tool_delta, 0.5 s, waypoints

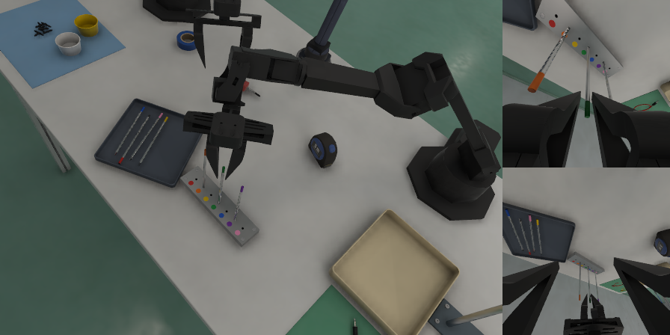R 10 546 603, 3 84 -54, 100 0 6, 66. L 25 570 345, -5 87 -50, 100 0 -10, 13. Camera 713, 11 84 53, 99 -14 0

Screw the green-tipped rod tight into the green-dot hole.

R500500500500500500500 L501501501498500499489
